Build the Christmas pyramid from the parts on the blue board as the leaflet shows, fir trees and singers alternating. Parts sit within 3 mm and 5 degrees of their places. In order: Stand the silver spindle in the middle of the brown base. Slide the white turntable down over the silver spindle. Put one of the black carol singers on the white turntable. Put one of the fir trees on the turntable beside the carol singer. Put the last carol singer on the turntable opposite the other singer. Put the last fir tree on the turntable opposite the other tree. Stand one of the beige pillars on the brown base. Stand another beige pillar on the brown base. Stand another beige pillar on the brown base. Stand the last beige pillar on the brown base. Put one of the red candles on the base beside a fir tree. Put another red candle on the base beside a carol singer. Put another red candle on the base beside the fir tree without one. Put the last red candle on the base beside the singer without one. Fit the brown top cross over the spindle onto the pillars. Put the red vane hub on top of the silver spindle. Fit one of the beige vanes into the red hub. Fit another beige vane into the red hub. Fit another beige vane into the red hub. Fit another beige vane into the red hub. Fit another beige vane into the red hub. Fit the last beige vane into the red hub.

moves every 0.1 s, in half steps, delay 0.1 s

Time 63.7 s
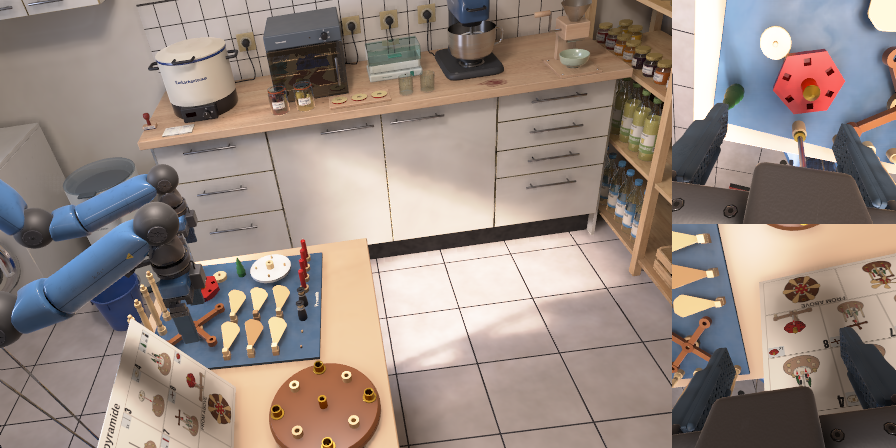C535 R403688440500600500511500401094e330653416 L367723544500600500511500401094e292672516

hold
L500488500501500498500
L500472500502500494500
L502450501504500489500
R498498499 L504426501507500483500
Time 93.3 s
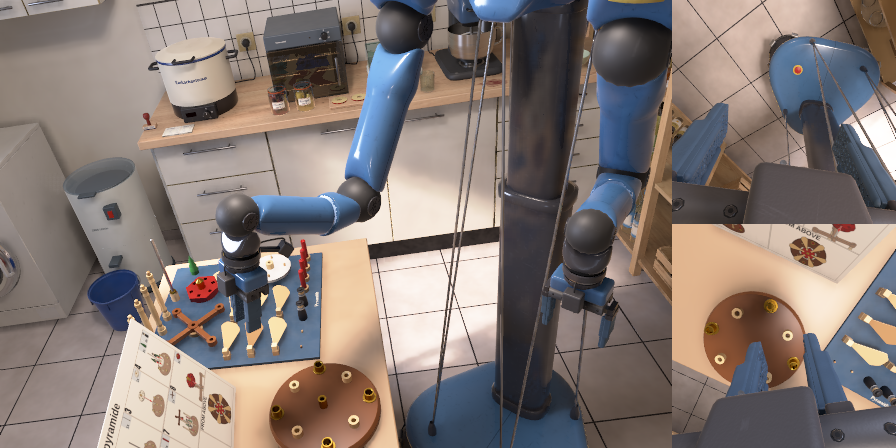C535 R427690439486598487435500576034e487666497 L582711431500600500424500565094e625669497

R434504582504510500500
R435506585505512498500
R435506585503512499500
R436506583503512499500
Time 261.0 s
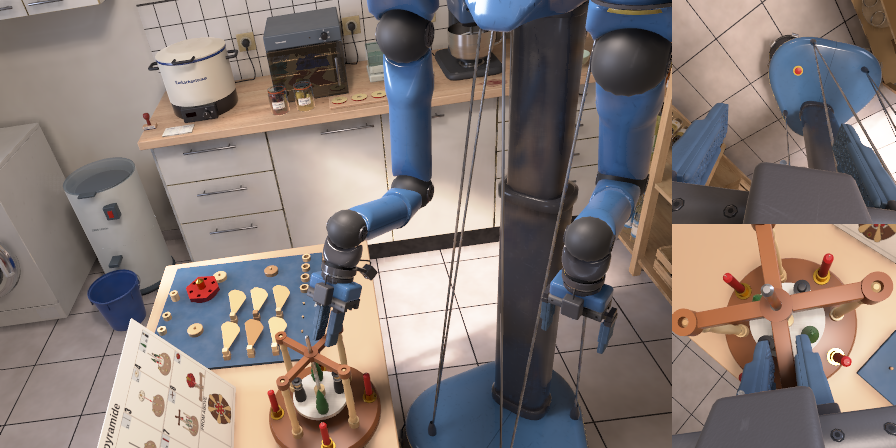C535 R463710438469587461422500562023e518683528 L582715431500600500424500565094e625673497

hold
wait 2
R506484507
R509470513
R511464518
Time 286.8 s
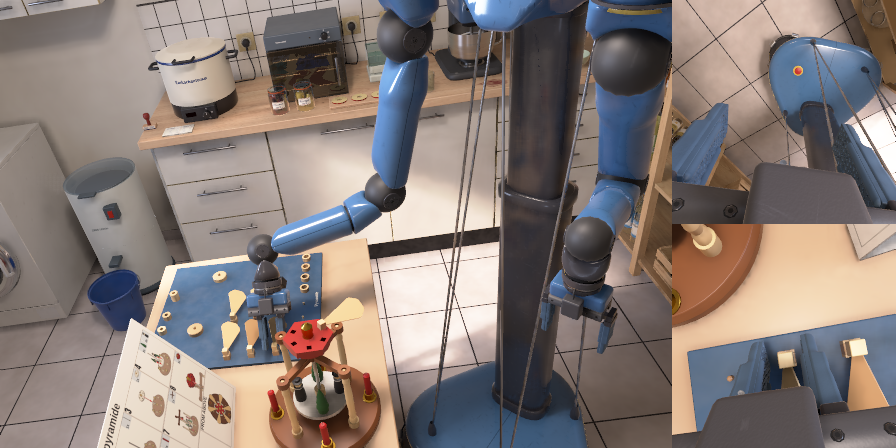C535 R427747472499584445400500501030e502681526 L582715431500600500424500565094e625673497

R500498500500500500470
hold
hold
hold
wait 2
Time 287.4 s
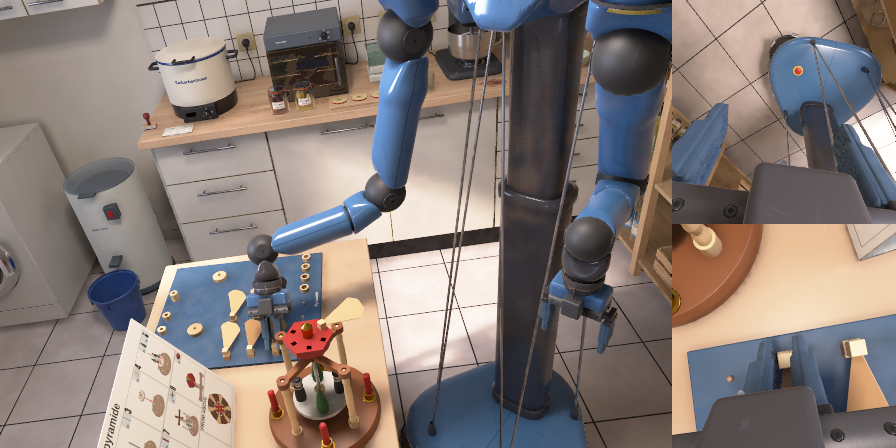C535 R427747472499584445400500501013e502681526 L582715431500600500424500565094e625673497

hold
hold
R500486500
R501470498
R507454494
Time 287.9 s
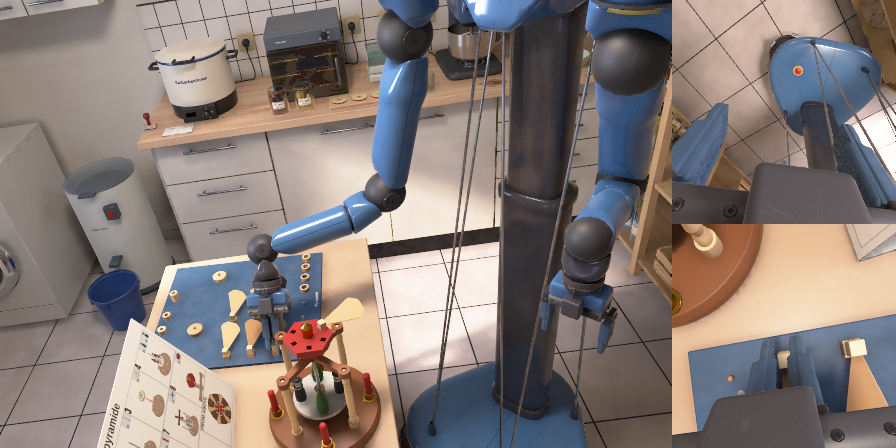C535 R427746472499584445400500501012e502681526 L582715431500600500424500565094e625673497

R515442487500498500500
R523432478500496500500
R529428469
R533430465497496501500
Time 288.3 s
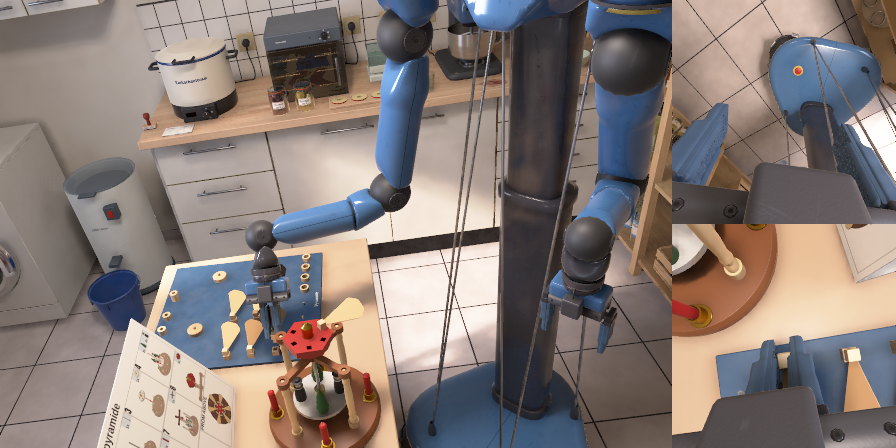C535 R430734469500584446400499499012e506682527 L582715431500600500424500565094e625673497

R534438469
R524452476498496499500
R516468483
R508484493
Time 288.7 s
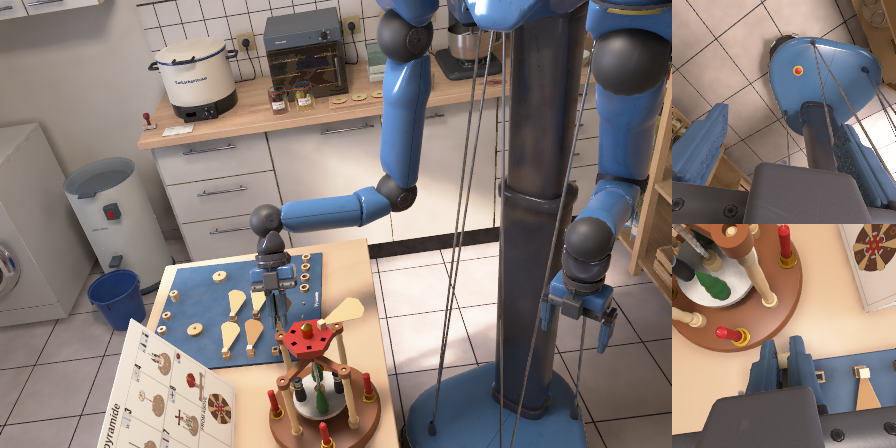C535 R436720463501583445400499497012e509682526 L582715431500600500424500565094e625673497

hold
R500500500
hold
R501496498
R508484493
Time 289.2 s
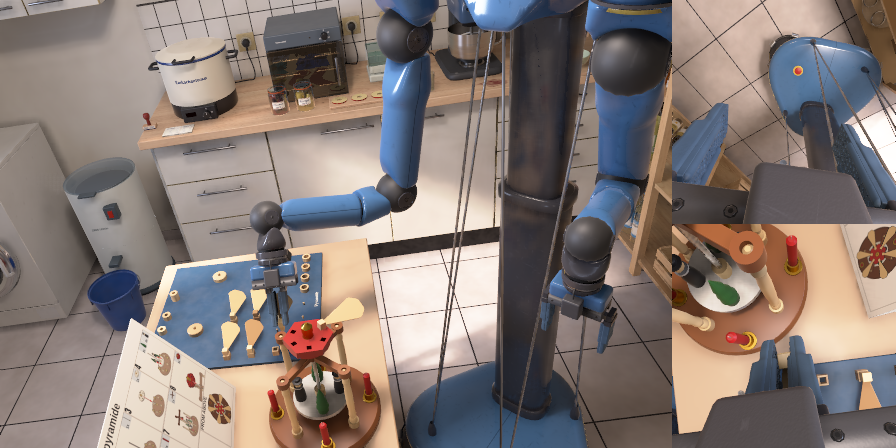C535 R437718462501583445400499496012e509683526 L582715431500600500424500565094e625673497

R516466483499498502500
R528444471499496502500
R539426463499496502500
R543416458499496502500
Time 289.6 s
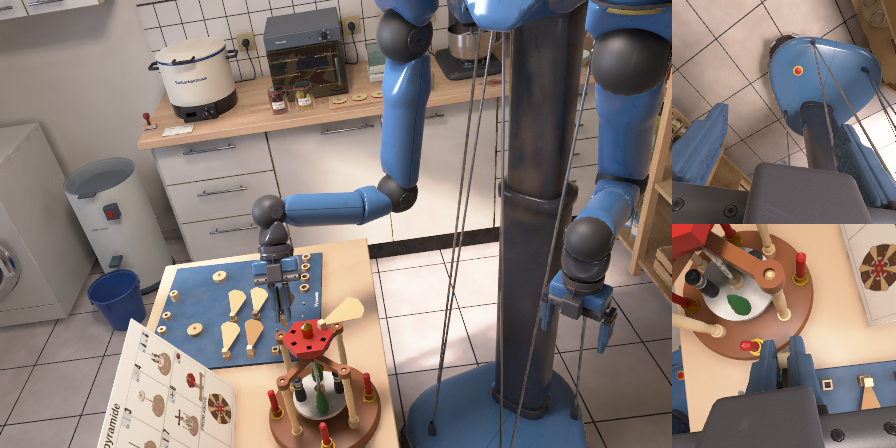C535 R441711458501583444400498495012e509683526 L582715431500600500424500565094e625673497

R544414456497494501500
R542418455498494499500
R539426456500494500500
R530452457
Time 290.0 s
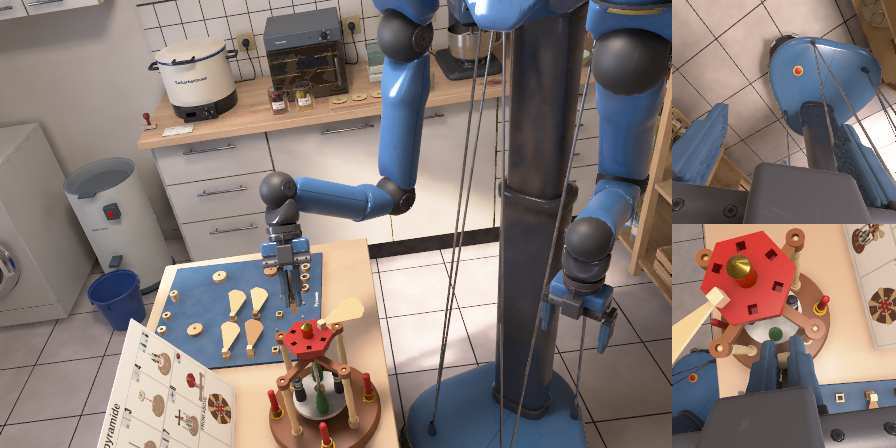C535 R451692449502583444400497492012e507682522 L582715431500600500424500565094e625673497

R523482458499496502500
R515506463499496502500
R509520471
R503516484500498500500
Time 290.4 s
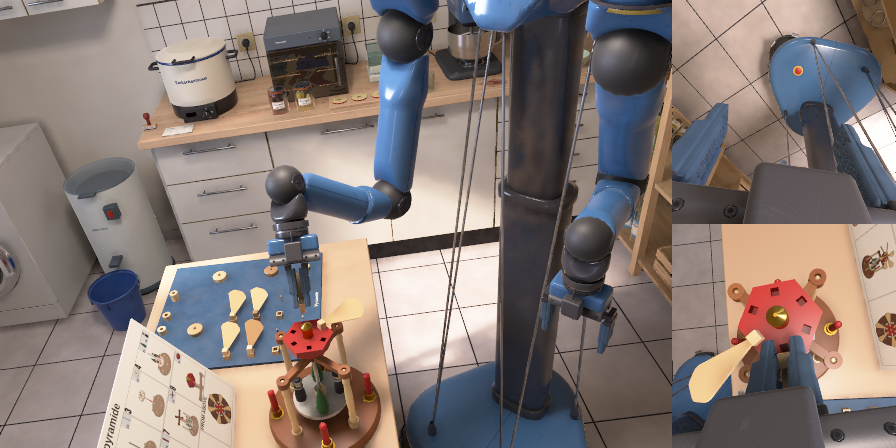C535 R456687439503583444401495489012e504681517 L582715431500600500424500565094e625673497

hold
hold
hold
R501502503497502501500
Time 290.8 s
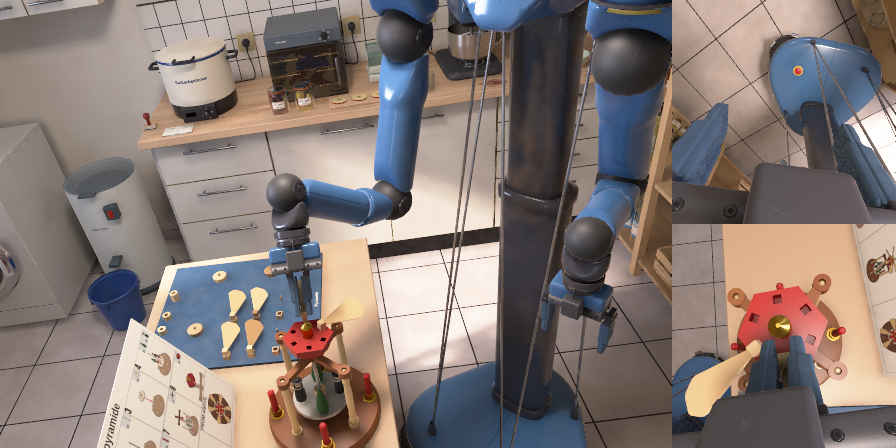C535 R456689437503583444401496488012e505681517 L582715431500600500424500565094e625673497

R503506503
R503510503
R502512501500502500500
R500512500
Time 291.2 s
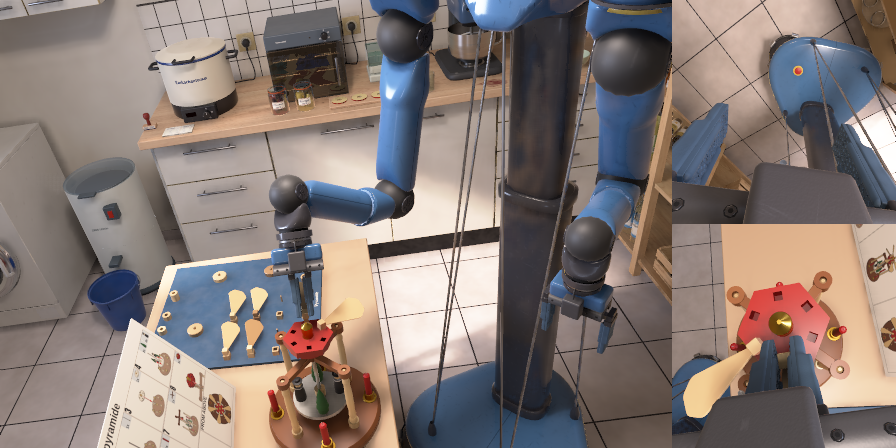C535 R457690438502582443401495489012e506681518 L582715431500600500424500565094e625673497

R500512500
hold
hold
hold
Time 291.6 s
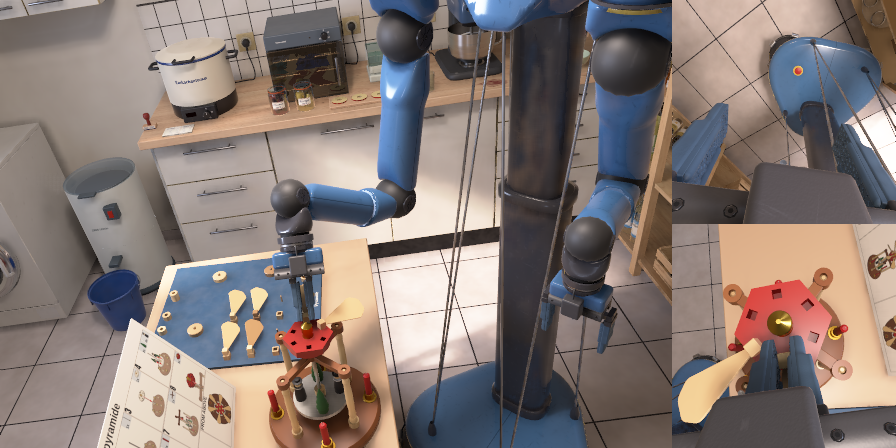C535 R457693438502582443401495490012e507682519 L582715431500600500424500565094e625673497

R496508498502500495500
R495516498505500489500
R496512498
hold
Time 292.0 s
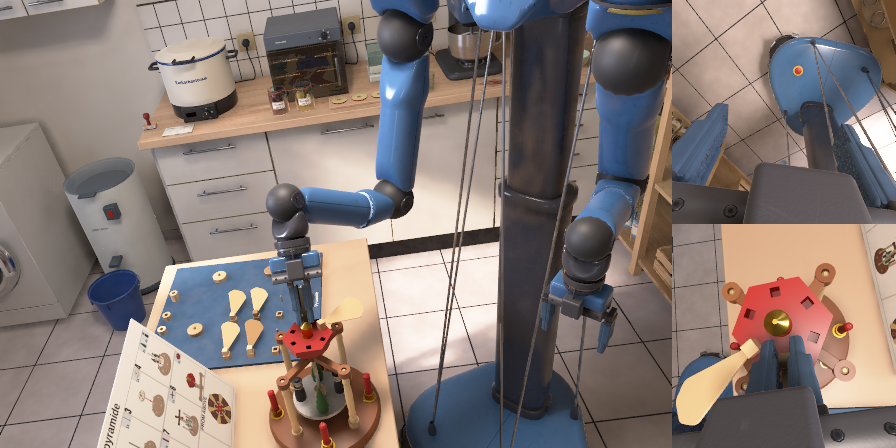C535 R456695437506583445401500489012e506681518 L582715431500600500424500565094e625673497

hold
hold
R502498501500508500500
R504496500500518500500
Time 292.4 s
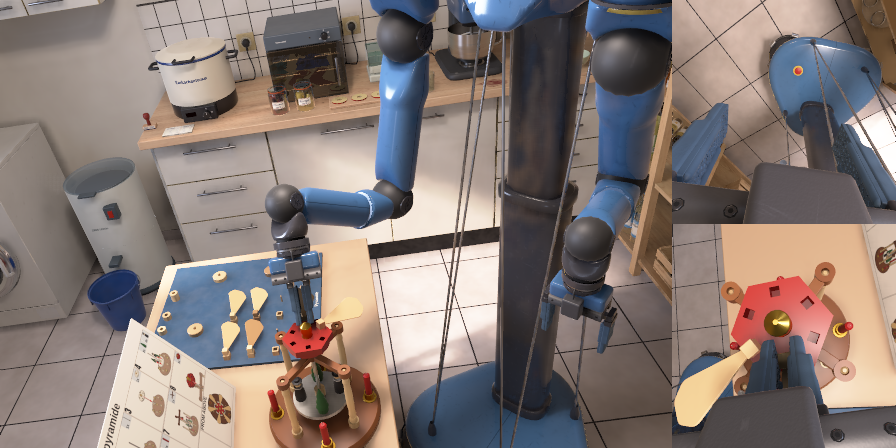C535 R456695437505583445400500490012e505681518 L582715431500600500424500565094e625673497

R507496499500528500500
R507496499500534500500
R507498499500536500500
R507500499500536500500
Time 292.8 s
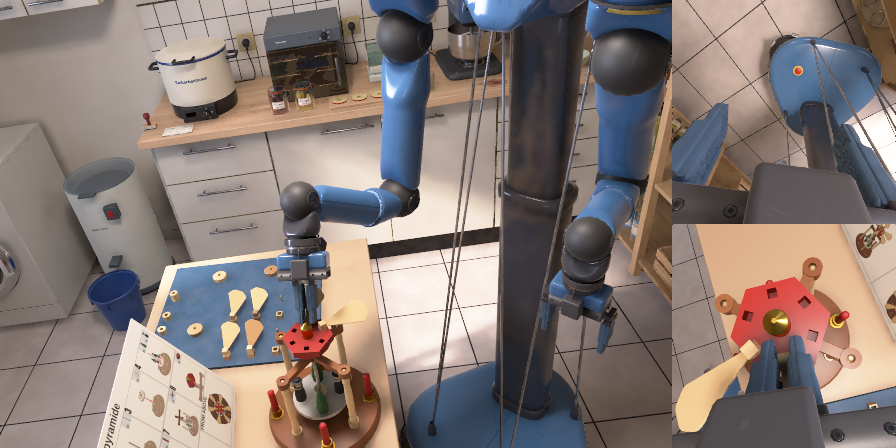C535 R457694437493583445401500513012e509682520 L582715431500600500424500565094e625673497

R510500498500536500500
R508500497500536500500
R508500497500536500500
R508500497500536500500
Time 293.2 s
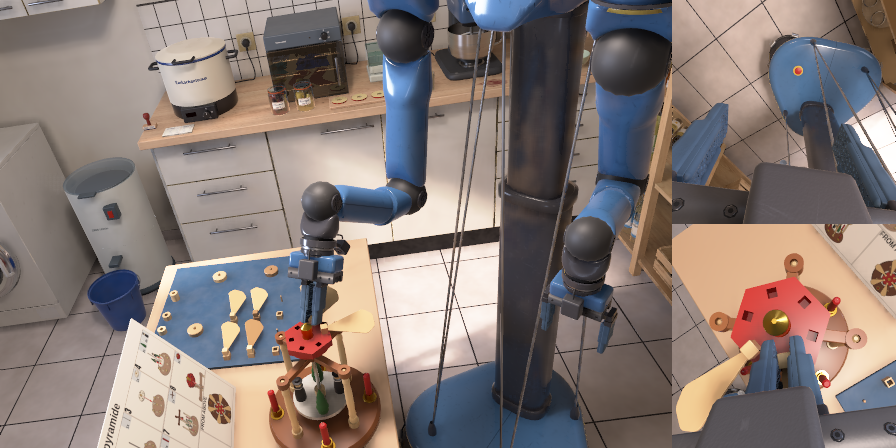C535 R459694437478584450408500540012e514683523 L582715431500600500424500565094e625673497

R506498496500538500500
R506498496500538500500
R507500494500536500500
R507500494500536500500
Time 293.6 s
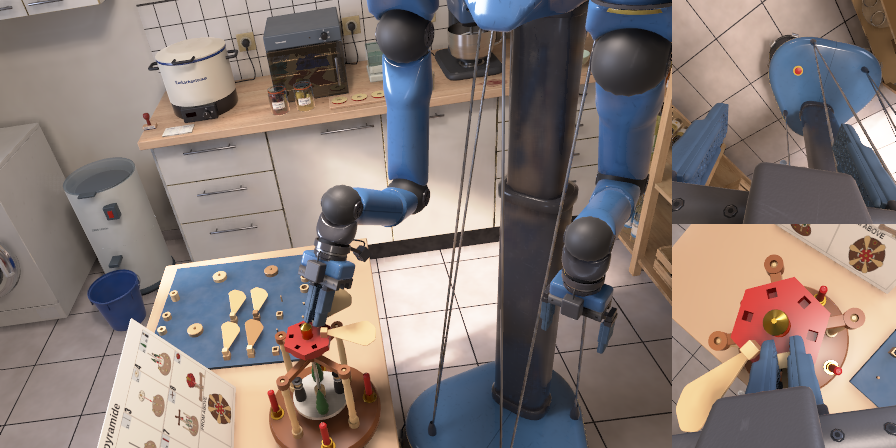C535 R461694436464584458424500565012e515683523 L582715431500600500424500565094e625673497

R505498494500534500500
R504500495500530500500
R503500497500518500500
hold
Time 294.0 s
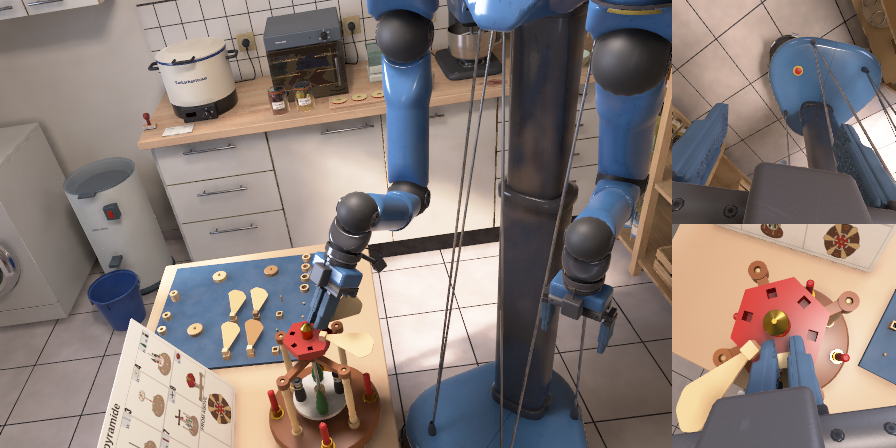C535 R462694435455583468441500581012e515682519 L582715431500600500424500565094e625673497

hold
hold
R499500502500500500510
R500500500500500500503
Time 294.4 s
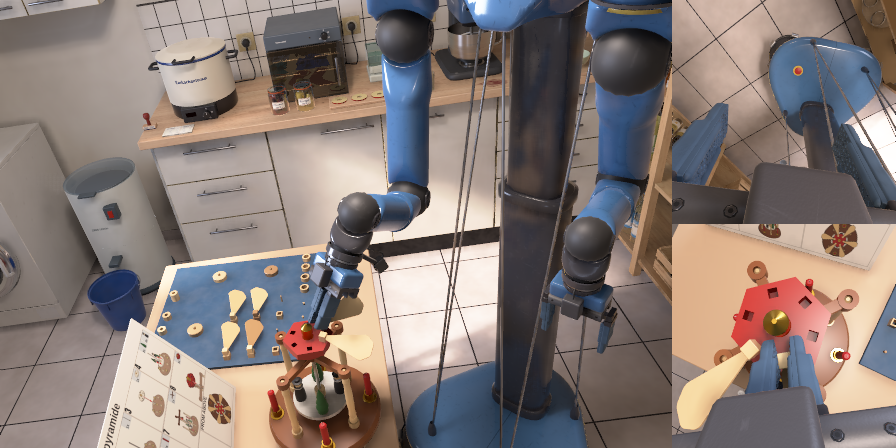C535 R462694435455583468442500581012e515682519 L582715431500600500424500565094e625673497

hold
hold
hold
hold
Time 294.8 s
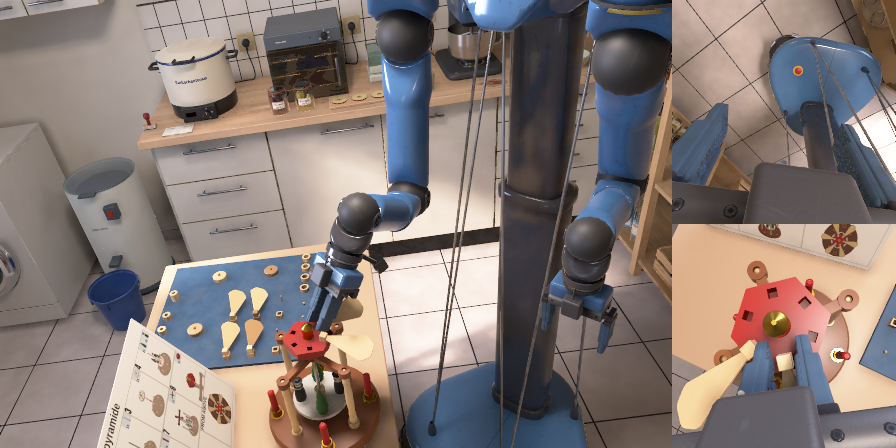C535 R462694435455583468442500581022e515682519 L582715431500600500424500565094e625673497

hold
hold
hold
hold
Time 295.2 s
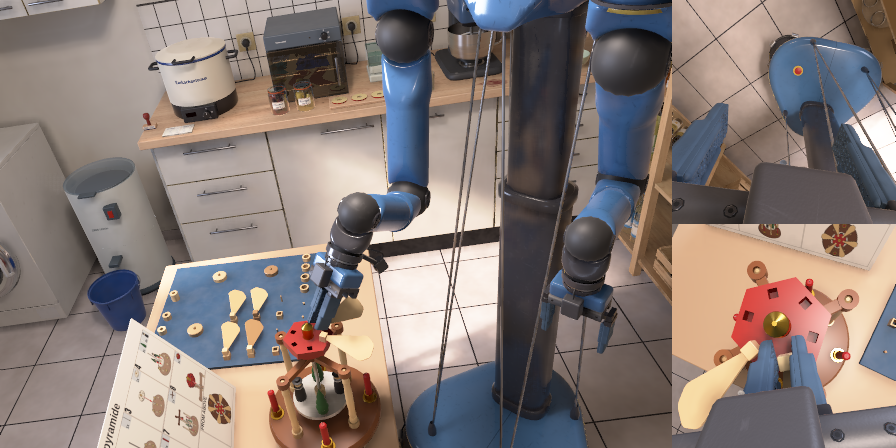C535 R462694435455583468442500581015e515682519 L582715431500600500424500565094e625673497

hold
R506486507
R514470513500500500515
R520458513498498499500
R519456515
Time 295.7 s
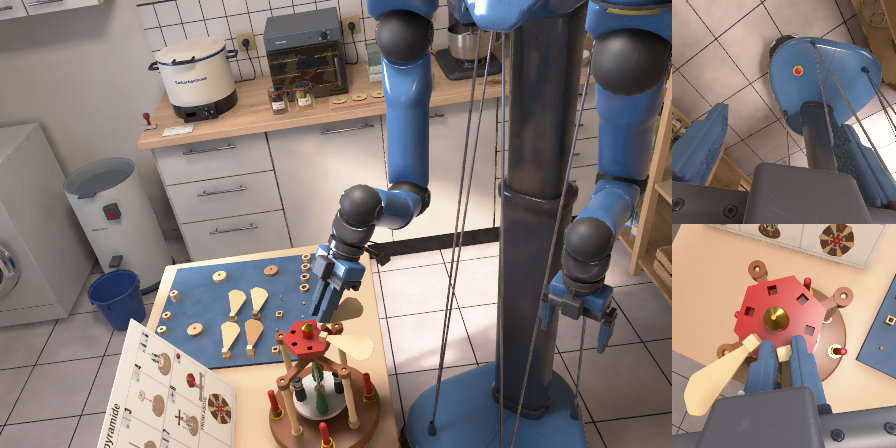C535 R464690436455583468442500581015e515682519 L582715431500600500424500565094e625673497

R506468516503492497500
R489486519507486494500
R473508530515482491500
R461526542522480490500
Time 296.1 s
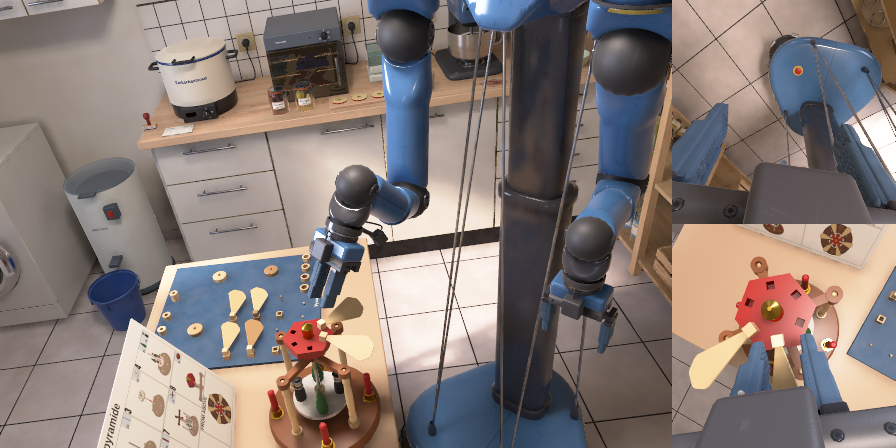C535 R464684441460586467436499576030e514682518 L582715431500600500424500565094e625673497

R453542551525480489500
R450554557526480490500
R449558560527480493500
R446560561527480494500
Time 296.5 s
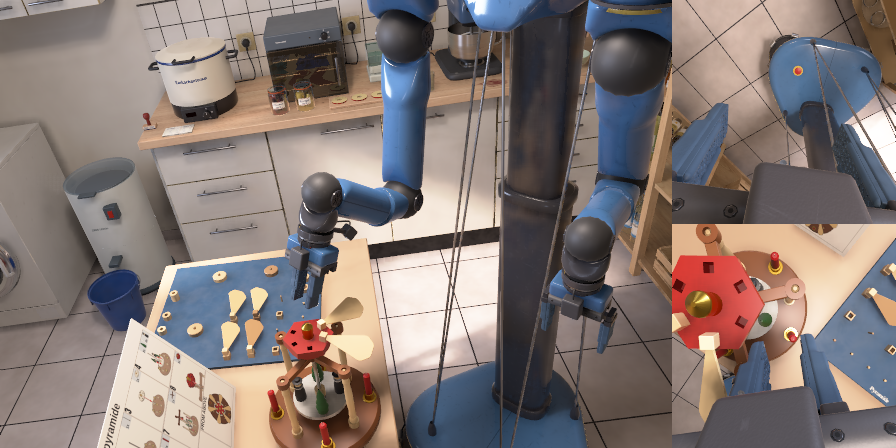C535 R453695452472594479424491564030e511682518 L582715431500600500424500565094e625673497

R446558561527480494500
R446558561528480495500
R447556559529480493500
R450552557529482493500
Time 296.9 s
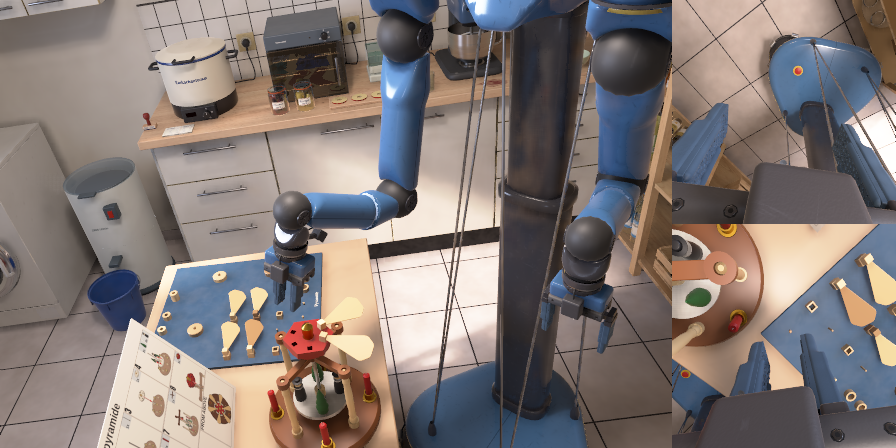C535 R441708466478598496414483549030e508682519 L582715431500600500424500565094e625673497

R456546550528484491500
R461542548527484488500
R463540547528484486500
R464540545529486484500
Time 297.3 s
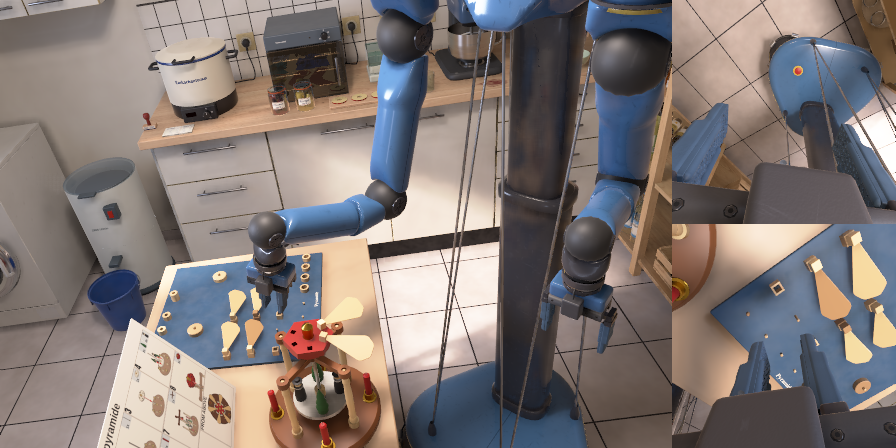C535 R432719477486598514407482533030e502680517 L582715431500600500424500565094e625673497

R462540546527486484500
R459540547526484485500
R458540549526484485500
R458542549526484485500
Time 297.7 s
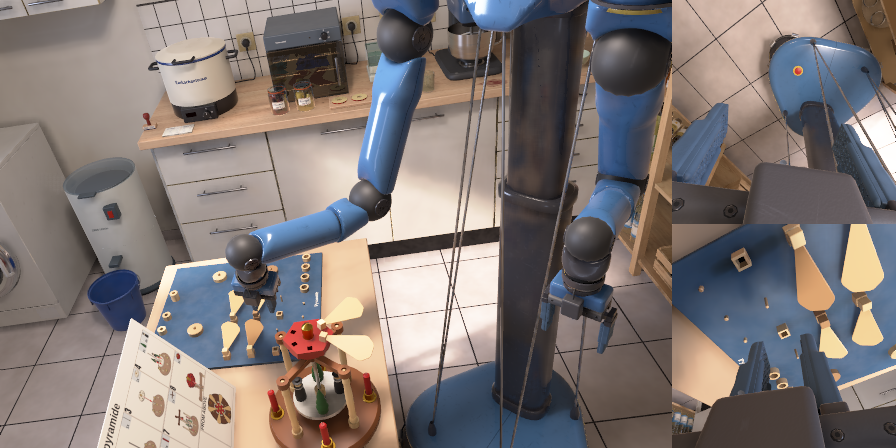C535 R423728488496594534402489518030e493677513 L582715431500600500424500565094e625673497

R458540549526482485500
R460538546524482487500
R467532535518486490500
R478522525511490494500
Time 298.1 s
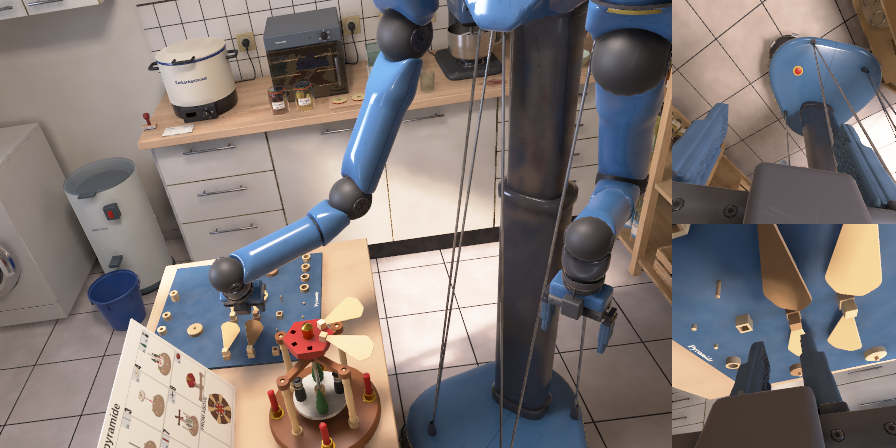C535 R414737498501586551400498504030e482672509 L582715431500600500424500565094e625673497

R490510513
R498502505
R500500500502500501500
hold
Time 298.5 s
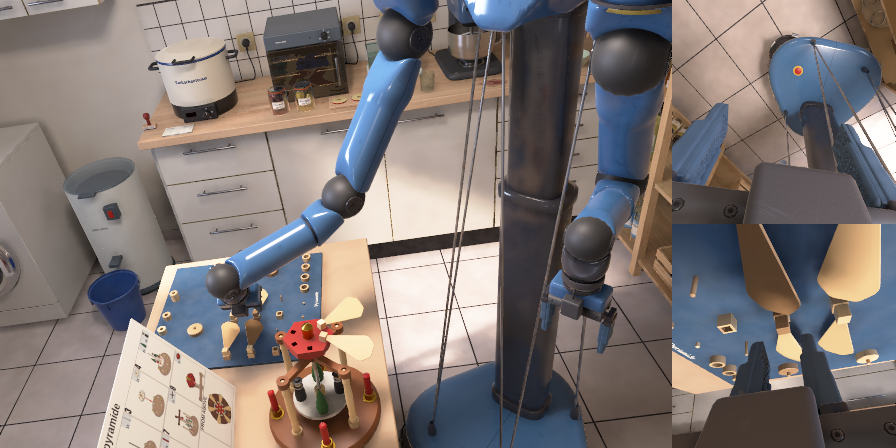C535 R412739501501584554400500501030e479670508 L582715431500600500424500565094e625673497

hold
R498510505
R499520513498500499500
R499526517
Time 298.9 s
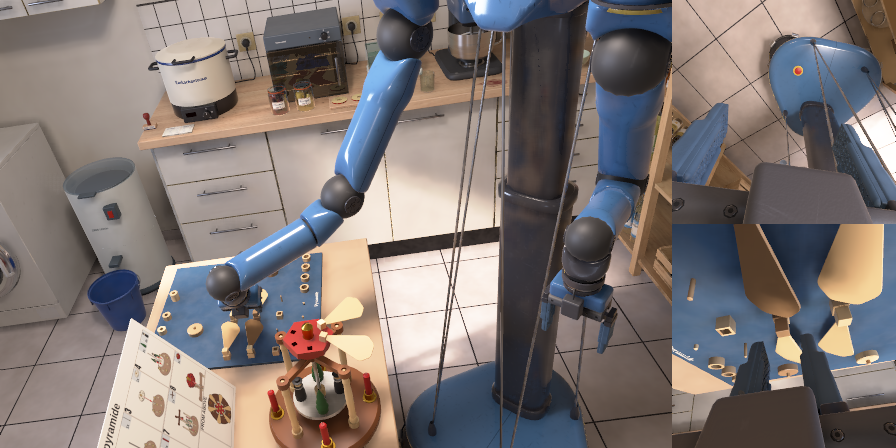C535 R411741502501584555400500501030e478669508 L582715431500600500424500565094e625673497

R501528518
R502524516500498500500
R501520513
R499510508
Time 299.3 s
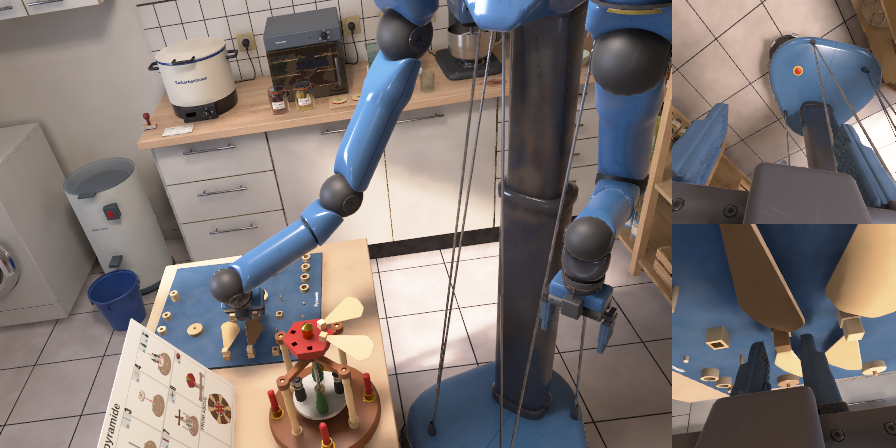C535 R411747506501584554400500500030e477669509 L582715431500600500424500565094e625673497

R501502503
hold
R500500500500500500470
hold
hold
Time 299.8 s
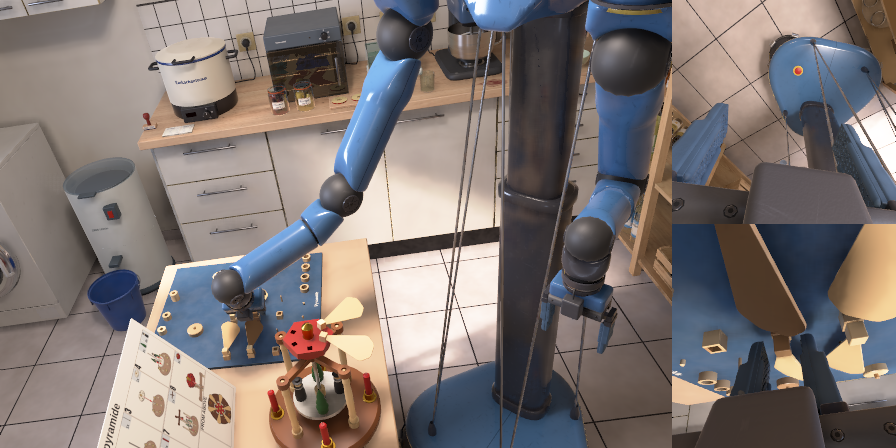C535 R411747506500584554400500500030e477669509 L582715431500600500424500565094e625673497

hold
hold
hold
hold
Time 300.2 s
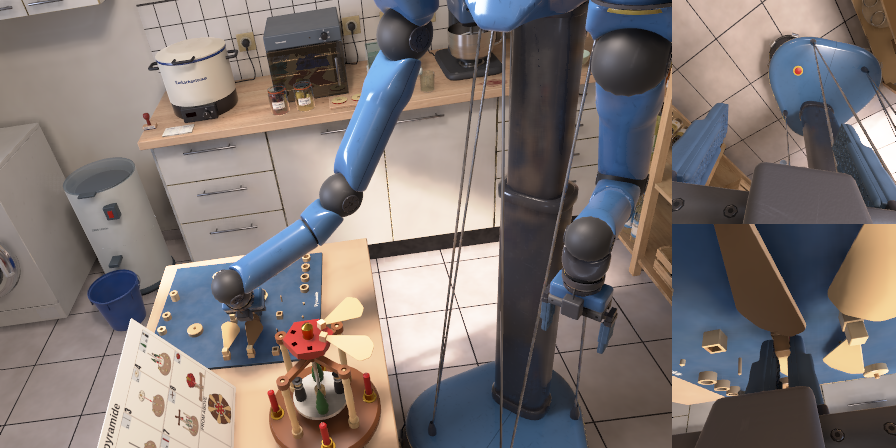C535 R411747506501584554400500500012e477669509 L582715431500600500424500565094e625673497

hold
R501484498
R502466496500498500500
R504454491499492502500
R508448482500484500500
